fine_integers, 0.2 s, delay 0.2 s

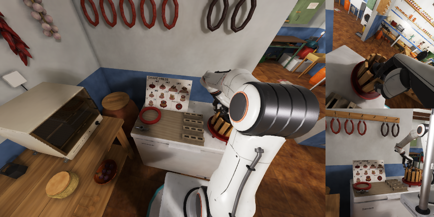R 608 -111 1064, 2 -2 -100, 0 -100 2, 8, tips 21 51 176, 34 81 177, 10 81 178, -14 61 79, -31 59 72. Base. Head 12 46. Camera 21 173 1636, 68 14 -72, 20 -98 0
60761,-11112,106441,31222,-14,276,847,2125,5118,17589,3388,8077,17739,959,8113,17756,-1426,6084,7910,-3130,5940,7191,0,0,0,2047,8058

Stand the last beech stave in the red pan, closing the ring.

60597,-11325,106286,31194,19,249,0,2324,6919,16989,3188,7176,17439,874,7206,17354,-1460,6094,7905,-3057,5902,7238,2,-2,-1,2036,8056
